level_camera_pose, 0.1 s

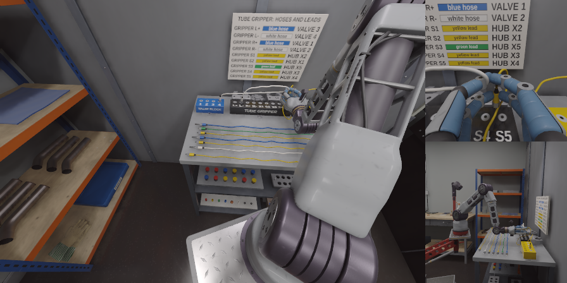R 404 377 697, 5 -3 100, 100 -2 -5, 0, tips 19 -12 149, 18 -3 142, -18 11 145, -18 -11 145. Camera 500, 0 74 68, 100 0 0
R601594424505497600600498495000t500500500i500500500m500500500r500500500

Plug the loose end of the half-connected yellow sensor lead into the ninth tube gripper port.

R605594424506497600600499494000t500538477i500472476m500461473r500540473
